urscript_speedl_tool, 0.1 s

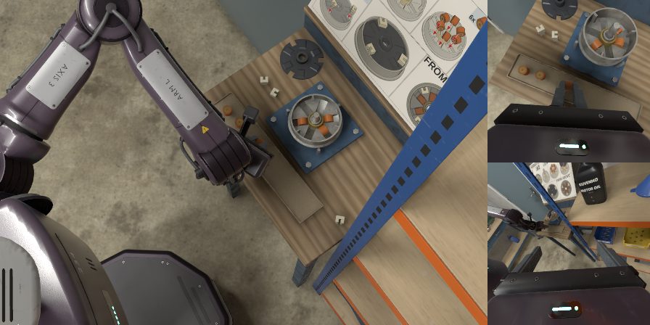R 106 975 -168, 14 51 85, 81 43 -39, 110. L -27 1248 397, 30 85 43, 82 0 -57, 14. Base. Camera 1291, -4 96 28, 100 4 0

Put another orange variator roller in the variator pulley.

speedl(in_tool([-0.002, -0.003, -0.004, 0.00, 0.00, 0.00]), a=5) # right
rq_move(0) # right
speedl(in_tool([0.161, 0.112, -0.062, 0.14, -0.54, -0.25]), a=5) # left
rq_move(240) # left
set_base([0.000, 0.000, 0.00])
